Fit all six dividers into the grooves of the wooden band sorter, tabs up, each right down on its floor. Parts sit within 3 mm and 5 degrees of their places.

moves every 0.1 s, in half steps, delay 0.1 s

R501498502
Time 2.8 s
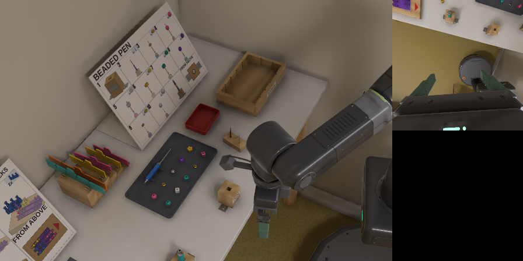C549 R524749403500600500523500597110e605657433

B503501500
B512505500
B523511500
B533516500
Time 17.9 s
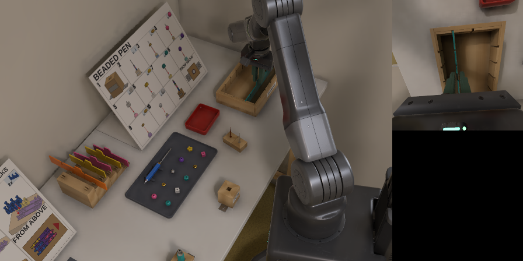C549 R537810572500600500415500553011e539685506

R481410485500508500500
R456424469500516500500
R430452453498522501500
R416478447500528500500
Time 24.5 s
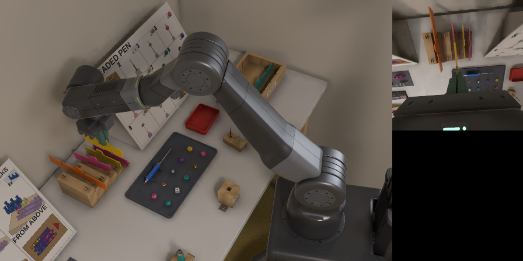C549 R422781487500600500553500585002e495678450

R586500568
R586500568
R585502566
R585502566
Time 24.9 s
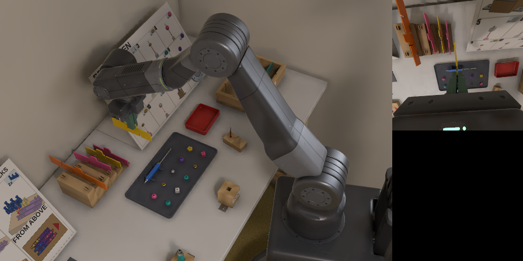C549 R441782501500600500553500585002e505673456

R586500568
R586500568
R585500566
R585502566
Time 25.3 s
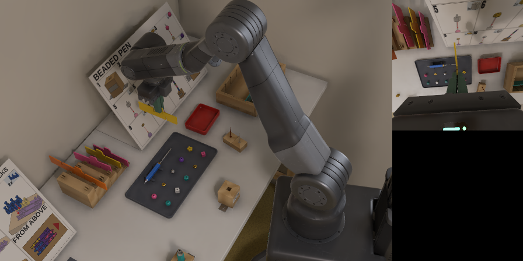C549 R460783517499600500553500585002e513670463

R585502566
R585502566
R585500566
R585500566
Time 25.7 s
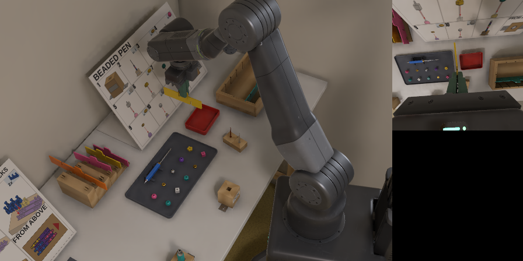C549 R479783532500600500553500585002e520669471

R585500566
R585500566
R585502566
R585502566
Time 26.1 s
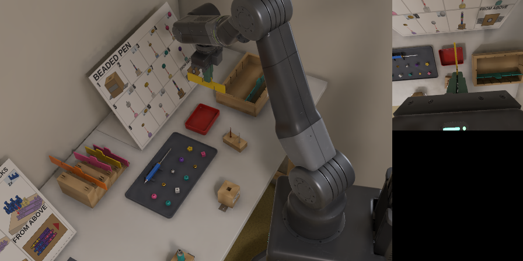C549 R497784548499600500553500585002e527670479

R585500566
R583500567
R582502565
R583506563
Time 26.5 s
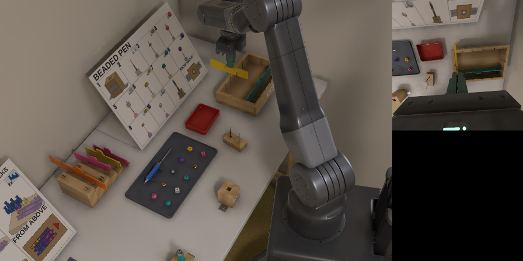C549 R516785563499600500553500585002e534673489

R579516560
R562540549
R542560532
R522564516
